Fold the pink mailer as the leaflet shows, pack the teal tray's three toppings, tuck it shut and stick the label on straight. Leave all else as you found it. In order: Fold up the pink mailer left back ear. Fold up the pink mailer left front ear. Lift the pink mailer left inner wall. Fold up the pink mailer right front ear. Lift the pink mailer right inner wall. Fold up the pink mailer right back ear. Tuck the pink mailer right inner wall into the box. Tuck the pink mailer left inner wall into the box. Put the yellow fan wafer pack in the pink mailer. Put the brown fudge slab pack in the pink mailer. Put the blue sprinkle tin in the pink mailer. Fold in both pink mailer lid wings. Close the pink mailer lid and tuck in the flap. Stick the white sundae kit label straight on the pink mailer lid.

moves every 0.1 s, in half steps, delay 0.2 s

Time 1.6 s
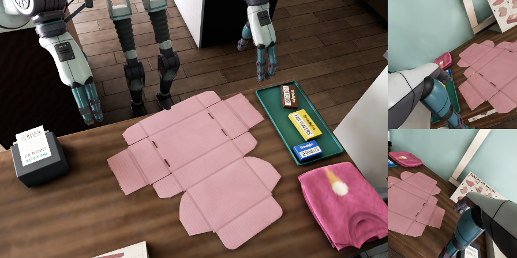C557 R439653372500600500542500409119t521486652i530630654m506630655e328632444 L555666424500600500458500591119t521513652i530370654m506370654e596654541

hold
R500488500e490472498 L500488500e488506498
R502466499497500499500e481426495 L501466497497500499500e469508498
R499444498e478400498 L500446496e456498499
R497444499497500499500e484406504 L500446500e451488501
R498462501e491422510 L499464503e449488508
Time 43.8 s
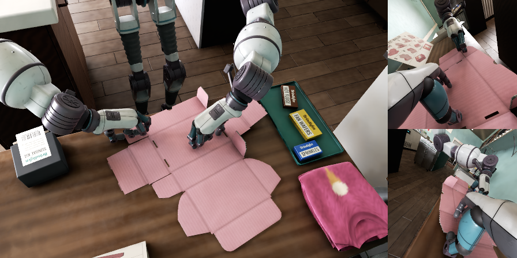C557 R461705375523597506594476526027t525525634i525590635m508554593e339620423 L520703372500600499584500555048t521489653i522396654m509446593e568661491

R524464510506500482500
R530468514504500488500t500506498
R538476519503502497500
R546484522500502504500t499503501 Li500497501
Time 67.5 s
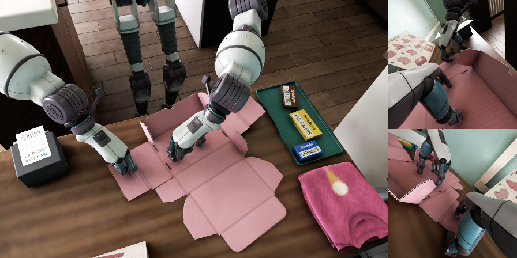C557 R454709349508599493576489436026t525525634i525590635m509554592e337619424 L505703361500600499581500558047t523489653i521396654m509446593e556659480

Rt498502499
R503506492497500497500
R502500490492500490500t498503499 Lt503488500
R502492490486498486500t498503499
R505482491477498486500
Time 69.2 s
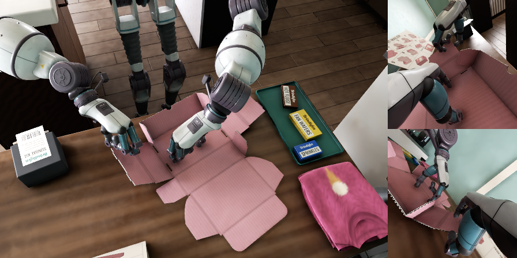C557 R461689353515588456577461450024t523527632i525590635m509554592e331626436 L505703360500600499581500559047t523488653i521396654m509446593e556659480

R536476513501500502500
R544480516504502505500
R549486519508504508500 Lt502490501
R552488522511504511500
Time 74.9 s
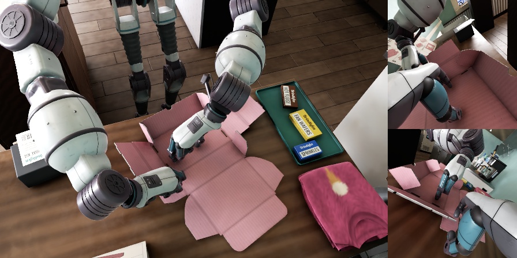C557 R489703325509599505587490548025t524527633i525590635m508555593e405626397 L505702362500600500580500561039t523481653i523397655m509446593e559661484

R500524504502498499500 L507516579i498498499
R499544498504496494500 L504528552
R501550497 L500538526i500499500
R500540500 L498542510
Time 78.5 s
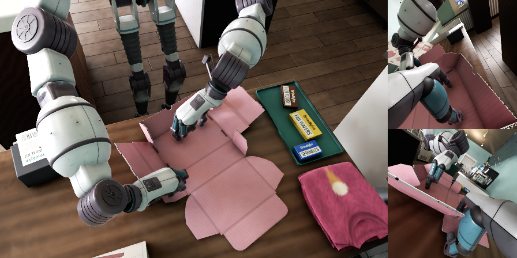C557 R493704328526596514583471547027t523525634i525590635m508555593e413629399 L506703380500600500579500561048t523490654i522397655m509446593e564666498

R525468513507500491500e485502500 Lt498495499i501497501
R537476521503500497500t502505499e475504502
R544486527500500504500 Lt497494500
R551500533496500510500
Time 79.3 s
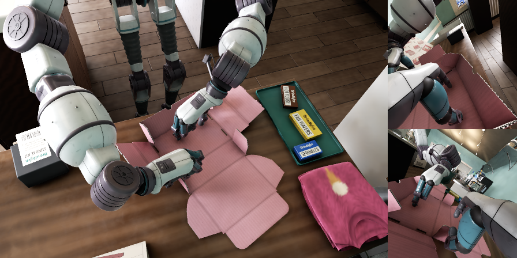C557 R506693338526596514583471547019t525533630i525590635m508555593e407631400 L507703381500600499579501561047t522489653i521396655m509446593e564666498

R551538529495500509500t499496503
R542556528e525516509 Lt496494500
R532560519t499498500
R516544506
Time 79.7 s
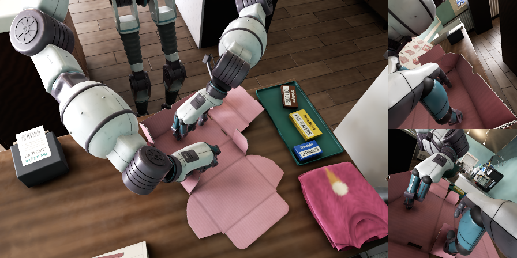C557 R517701345518598510585479549026t525526635i525590635m508555593e412633401 L507703381500600499579501561048t523489653i521396655m509446593e564666498

Lt495494501
Rt499500501 Li502497500
Rt500500501
R501514497502500499500t500501501i500498500
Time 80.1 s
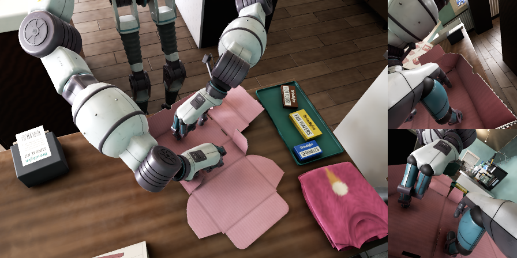C557 R519705347518598509585480548026t524526633i525590635m508555593e414634402 L506703381500600499579500562047t522489653i521396655m509446593e564666498

R492490490501500502500t500505500i500495500
R479464481500500504500 Lt496494499
R468458464503500512500t501504500i501495500
R460476456506502519500t500502500i500495500 Li502498501
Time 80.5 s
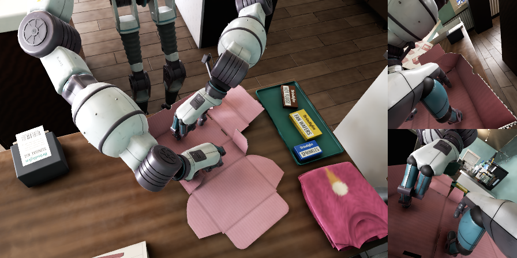C557 R518704346516598509585482549022t524529633i525586635m508555593e411633400 L507703381501600500579499562047t522488654i521395654m509446593e564666498

R459496454508502525500t500502500i500495500
R458504452509502527500t500502500i501495500
R461502453509502527500t500503500i501495500 Lt497495500i502498501
R463504457508502525500t500504500i501495500
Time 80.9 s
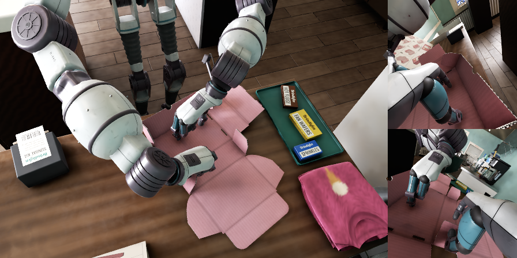C557 R509698338502599512588492547015t524532633i526581635m508555593e418624396 L507703381500600500579500562047t522488653i521396654m509446593e564666498

R478506472505500517500t500504500i500495500
Rt500504500i500495500
R501508497t500503500i500495500
R504506498t500503500i501495500
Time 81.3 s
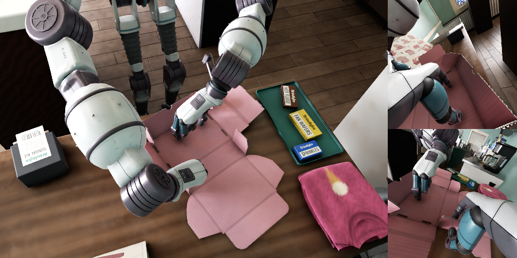C557 R502698332489598517589502546007t524537634i527574635m508555593e427619395 L507703381500600499579500562047t522488653i522396655m509446593e564666498

R504508498t500504500i501495500
R506510500t500505500i501495500 Lt497494500
Rt500505500i500496500
R504506500499500498500t500505500 Lt498494500
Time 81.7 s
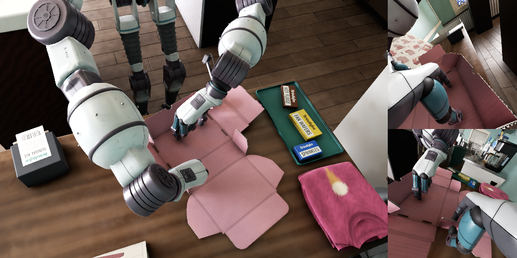C557 R502698332488598516588503546000t524541634i528568636m508555593e427619395 L507703381500600499579500562047t522489653i522396655m509446593e564666498

R494498507493500494500t500505500e436510496
R484490518485500489500t501502498i501496498m500500499e385516500
R474486526480500484500t501507495i502490494m501500496
R472488531477500481500t502513492i503485490
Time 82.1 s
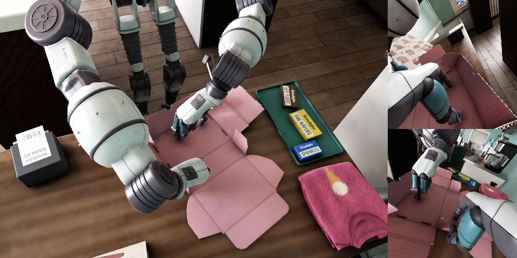C557 R503698334490599512588503547000t524546634i527566636m508555593e415621395 L507703381500600500579500561047t523488653i522396655m509446593e565666498

R470494536476500480500t503515492i504485490m500500496 Li501497500
R470496538476500480500t503516492i503484490m500500496 Lt498495501i499498500
R469504539476500480500m500500496 Lt499496501
R469512541477500481500i504484489m500500496 Li498500500
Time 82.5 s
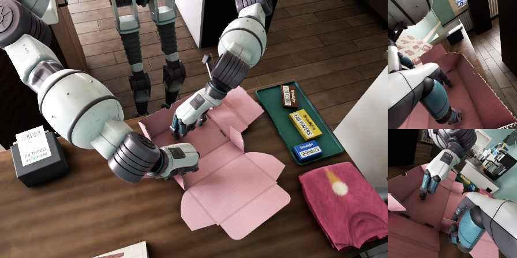C557 R498695340503600494589500546000t523546633i528564636m509555588e389626400 L506703381500600500579500561047t522487653i524394655m509446593e564666498

R471524540477500481500m500500496 Lt499497500i498500500
R472532538476498480500e414518544 Lt500498500i498500500
R474540532477498481500m500500496 Li498501500
R479544528478498483500 Li498501500
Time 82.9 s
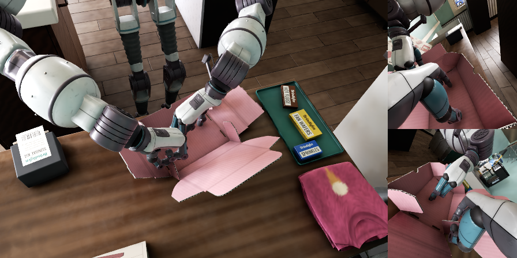C557 R493695348517595475589497546000t523547633i528564636m509555583e369629409 L506703381500600500580500560046t521487654i523394655m509446593e564666497

R487536516486498488500 Lt501499500
Rm500501498 Li498502500
R502512495500500500500 Lt502499500
hold
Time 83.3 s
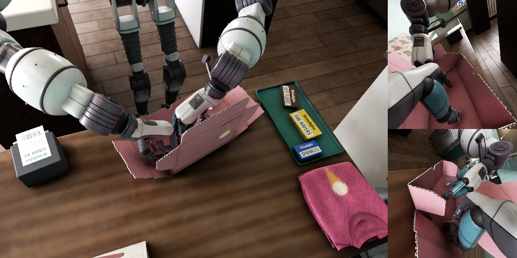C557 R489700353527589463588493547000t523547633i528564636m509555580e360632415 L506703381500600500580500560047t520487653i521395654m509446593e564666497

Lt502499500
L506534498t503499500
L509498501i499502500
L511454506
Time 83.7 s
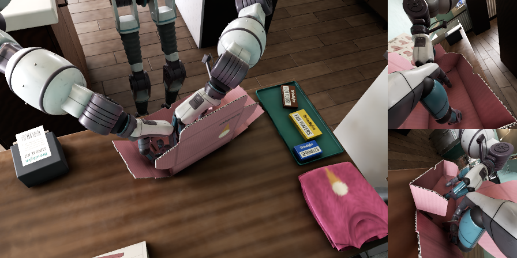C557 R489700352527589462588494547000t523546633i528564636m509556578e360632415 L506703381500600500580500560047t521488653i521395654m509446593e564666497

L510410504500496500500t501501500
L508394510498498501500t499501500i501500500
R498512501 L514408524499498507500t498501500
L528426536495496515500
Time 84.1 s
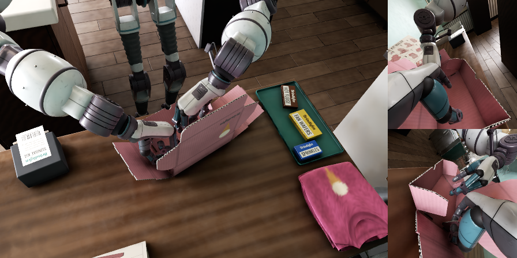C557 R490700352527589463588493547000t523546633i528564636m509556578e360632415 L508688382500600499579500561046t523487653i521397654m509446593e569663496

L546468552490494524500
L557506565486494530500
L562528572485492532500e516542636
Rt505515493i504483488 L562532570485492532500
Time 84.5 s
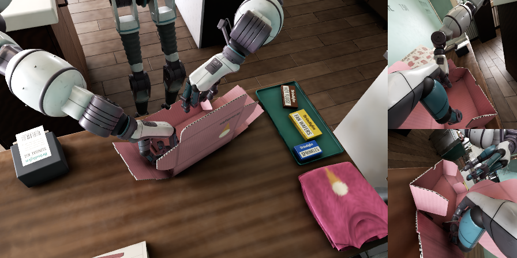C557 R489700352527589463588493547000t523546633i528564636m509556578e360632415 L516678392486599492576516563046t522488653i521396654m509446593e576665512

L559534569486492534500
L557532565485492532500
L538524545490494522500
L516514517
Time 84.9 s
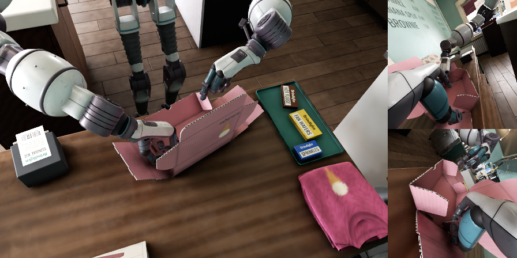C557 R490700352527589463588493547000t523546633i528564636m509556578e360632415 L527683406464591479565540564046t522488653i521396654m509446593e577672539

hold
hold
hold
hold
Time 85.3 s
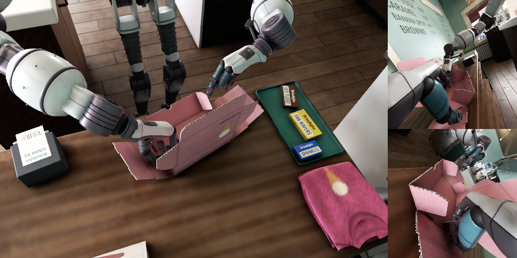C557 R489700352527589463588493547000t523546633i528564636m509556578e360632415 L529684408461589477563544564046t522488653i521396654m509446593e576672543

L501504502
hold
L500504500
hold
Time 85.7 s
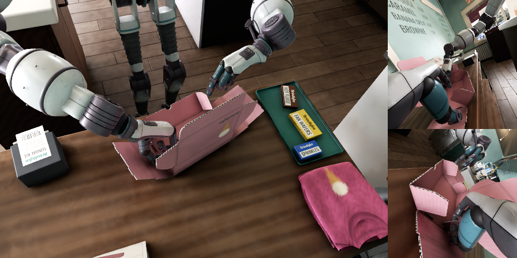C557 R489700352527589463588493547000t523546633i528564636m509556578e360632415 L529684408461589477563544564046t522488653i521396654m509446593e576672544

hold
Lt504499501i500496500m500500501
Lt534481500i502481498m499498518
Lt562452486i506457488m497469552
Lt561425463i510444475m497407554
Lt526415446i511457476m499372509
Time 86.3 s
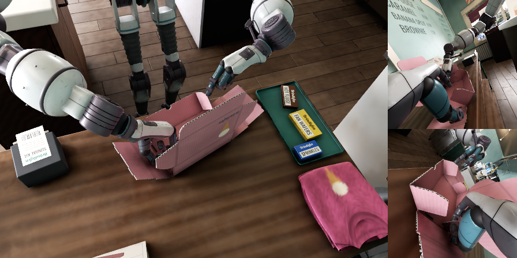C557 R489700352527589463588493547000t523546633i528564636m509556578e360632415 L529684408461589477563544564043t545478655i522382653m508446607e576672544

Lt492432452i510477484m501403477
Lt480462474i506489490m501458473
Lt486485490i503492491m500490490
Lt490495499
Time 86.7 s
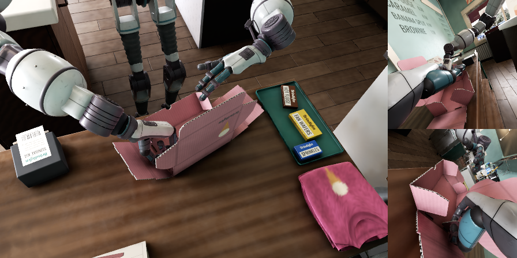C557 R489700352527589463588493547000t523546633i528564636m509556578e360632415 L529684408461589477563544564038t586382596i536330627m506316632e576672544

L497522499
L488562496497500497500i500499499m500499499
L481594495494500496500t499499499
L481604495494500496500t500499499
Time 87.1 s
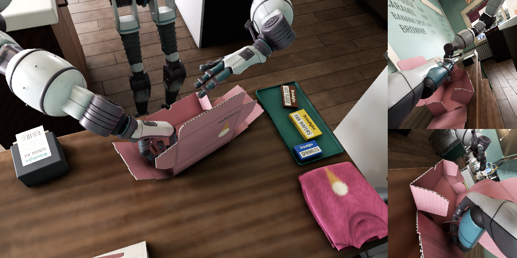C557 R489700352527589463588493547000t523546633i528564636m509556578e360632415 L529687408462589476563544564035t572373593i537323619m506311626e574673544

L491590489
L505560476505500502500
L520532466511500506500
L527516456515500509500i500500501
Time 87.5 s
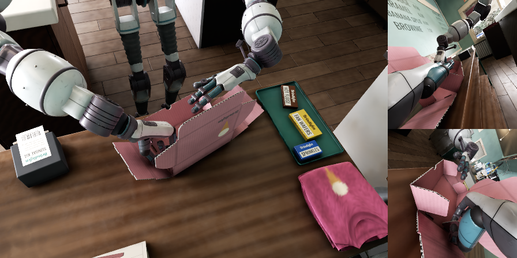C557 R489700352527589463588493547000t523546633i528564636m509556578e360632415 L526707406463589474564545563035t573372592i537323619m506310626e568677544

L526518459515500509500
L524522464514498507500
L516528472511498506500t498501502i500501500
L509530481508500503500t497501503i500500499
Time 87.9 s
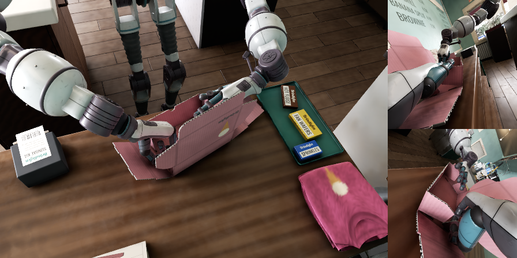C557 R489700352527589463588493547000t523546633i528564636m509556578e360632415 L531710398456588482561543566035t574371590i537323620m506310626e569676532

Rt505515494i504483487 L504526490506500500500
L502522495t497501504
Lm497502502
Lt498502505m496502503
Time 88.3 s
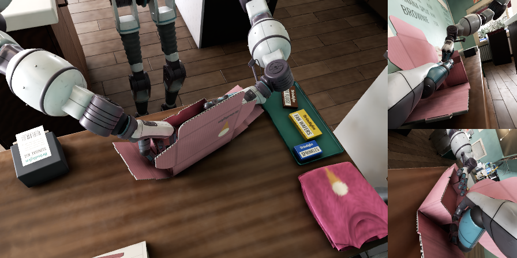C557 R489700352527589463588493547000t523546633i528564636m509556578e360632415 L532712395453587486559543568034t571371590i537323619m509309624e568675528

Lt501503505m496502503
Lt502503505m495503503
Rt503508497i502490493 L500518500506500500500t503504505m495503503
Rt500501500i500499500 L497518499510500502500m495502503
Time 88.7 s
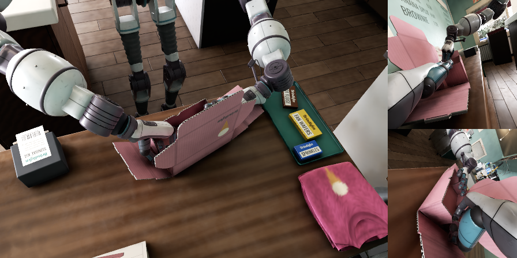C557 R489701352527589463588493547000t524546633i528564636m509556578e360632415 L532712395453587485559544568034t570371591i537323619m508310625e568676528

R498506496t500499500i500501500 L493514499512498504500m495502502
R500504496 L491514499513498501500t503504504m495503503
R499486498t500499500i500501500 L493514499512500502500
R495454504t501499500i500501500 L497514499509500501500t503503503
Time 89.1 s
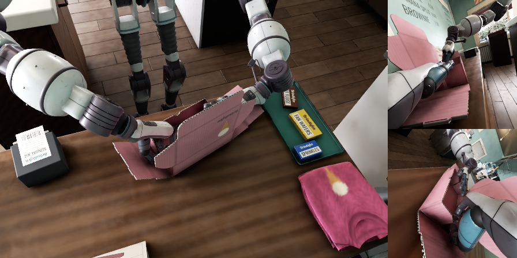C557 R489701352526589463588494547000t523545633i528566636m509556578e360632415 L531712395451586488558543569035t571372593i537323619m506311626e568676528

R489426509503500501500t500495500i499504500
R482418510506502500500t501491500i499511499m500499506 Lt501501502
R474428504513506501500t500489502i498513499m500497509e472460494
R465442495524512501500t501489502i499512499m500499510 Lt499500501m498502503
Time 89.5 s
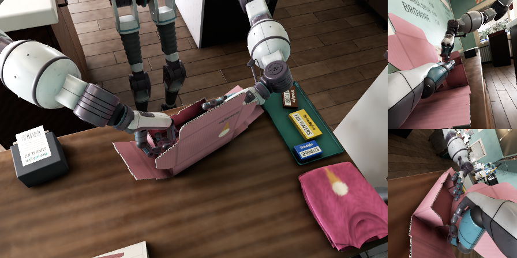C557 R487687354526590464588493547003t524540633i527571636m509555580e355626414 L531712395451586489558542570037t575374593i537323619m505311625e568675527

R460450486530514500500t500493500i499508500m500500508 Lt501501501m499502503
R457458485533516501500t500497499 Lt500501502
R457460485533516501500t500500499m500500503 Lt500501502
R457462485532516500500t500502500 Lt500501501
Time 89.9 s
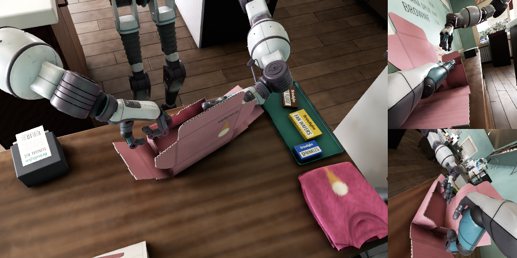C557 R478676354523595480592486535019t524530634i526584635m509554591e350620414 L530712395451586489558542570037t575374593i537323619m506310625e568675527

R457464485530516500500t500502500
R457464485531514502500 Lt500501502
R456464484533514501500 Lt498500501m498503503
R457464485533516501500e487476499 Lt497500501
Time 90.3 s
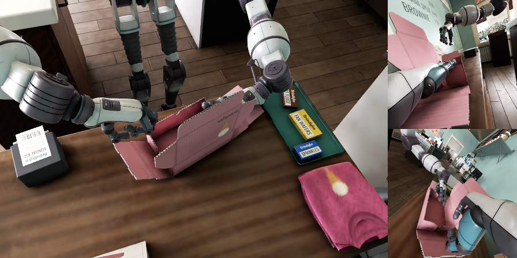C557 R468667352521598499596480520017t524531634i525584635m509554592e347616414 L530712395451586489558542570037t576374592i537323619m506310626e568675527

R465472489527514502500 Lt496500501m499502502
R484486492
Lt500501502
Lt501501502
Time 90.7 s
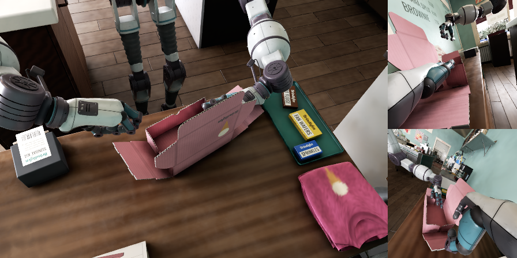C557 R461661351521597515597478508017t524532634i525584635m509554592e345612414 L530712395451587489558542570035t573373591i537323619m507311626e568675527

R501502497
Lt498500502m497501502
Lt496499502
R500500500 Lt495499502
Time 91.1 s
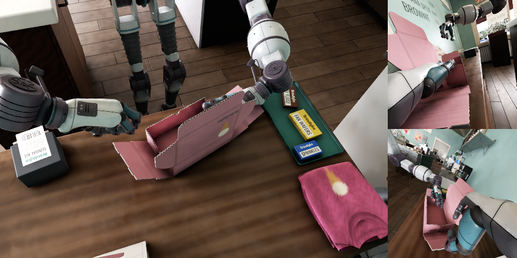C557 R461661350521597515597478508017t524532634i525584635m509554592e345612414 L530712395451586489558542570036t574373592i537323619m507310625e568675527

R500498500 Lt495499502m497502502
Lt497500502m497501501
Lm497502502
Lm497503503
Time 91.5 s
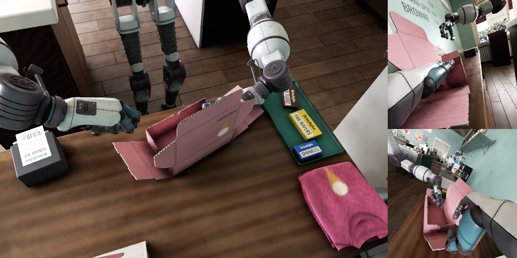C557 R461660351521597515597478508017t524532634i525584635m509554592e345612414 L530712395451587489558542569035t572372592i537323619m506309625e568675527

hold
Ri499501502 Lm497503503
Rt501495507i498509510 Lt499500501
Rt500478518i496525518
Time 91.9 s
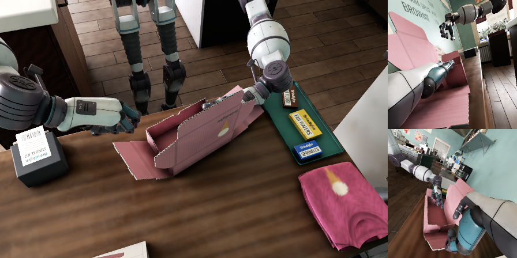C557 R461660351521597515597478508017t524532634i525585636m509554592e345612414 L530712395451587489558542569035t572372592i537323619m506311626e568675527

Rt501464518i497533515 Lt497500501m498502503
Rt500466510i499528506
Rt498479501i501518499 Lt499501501m498502503
Rt497491499
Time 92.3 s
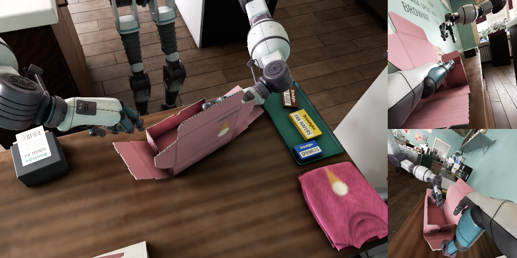C557 R461660351521597515597478508070t525497654i521621655m509554592e345612414 L530712395451587489558542569034t570371592i537323619m506310626e568675527

Rt497495499 Lt499500501
Ri500502499 Lt501501501m498502502
hold
R498506496502502499500t500505502i499497501 Lt498500501
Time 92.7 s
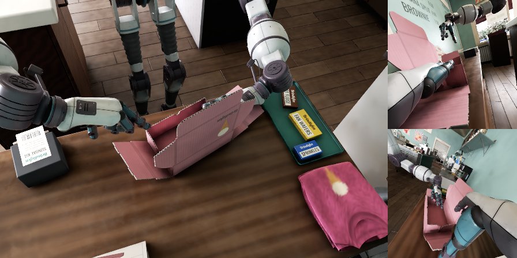C557 R461660351521597515597478508084t521486652i522627654m509554592e345612414 L530712395451587489559542569035t571372592i537323619m506310626e568675527

R492510492503506497500t500508502i499495501 Lt501501501
R485516489504510494500t500510501i499493500
R482518488506512493500t500510500i500491500
R484516487505512491500t500510499i500491499 Lt501501502
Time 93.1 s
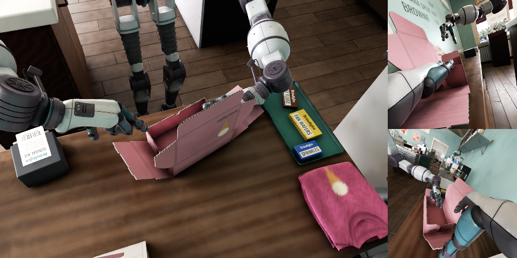C557 R459662350524596515597475504072t522495654i521619655m509554592e343612416 L530712395451587489558542569035t572372591i537323619m507310626e568675527

R486516488505512491500t500510500i500490500 Lt501501502m497502503
R485518489506512493500t500510500i500490500 Lt498500502
R483518490506512493500t500510500i500490500 Lm497503503
R484516487506512493500t500511500i500490500 Lt497500502
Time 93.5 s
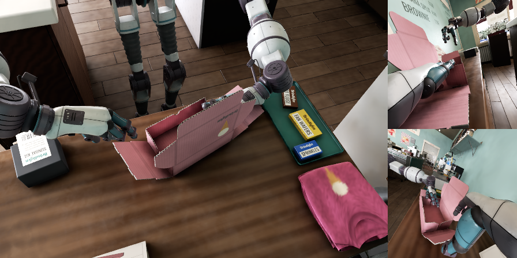C557 R456665348531594517595470494052t522508653i521606655m509554592e340614419 L530712395451587489558542569036t574372591i537323619m506309625e568675527

R485518489504510494500t500509500i500496500 Lt497500502
R486518488504510494500t500503500i500496500
R485518489506512493500t500502500
R485516489506512493500t500502500i501495500
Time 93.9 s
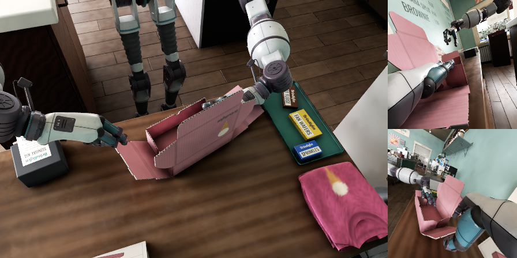C557 R453668346536591518593466485037t522518653i521598655m509554592e337615422 L530712395451587489558542569035t572372592i537323619m506311626e568675527

R485518489504512494500t500499500i500499500
R485518489506512493500t500501500i500501500
R485520489506512493500
R485520491506510493500e491502510
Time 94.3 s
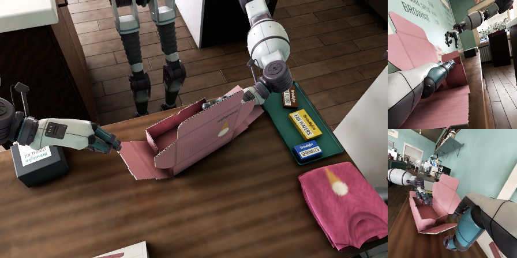C557 R449671344543589518589462476035t522519653i522595655m509554592e335617425 L530712395451587489558542570035t572372592i537323619m506311626e568675527

R485524491504510494500 Lm498501502
R488528492505510496500
R494534496507510497500
R498532496506508498500 Lm498502502
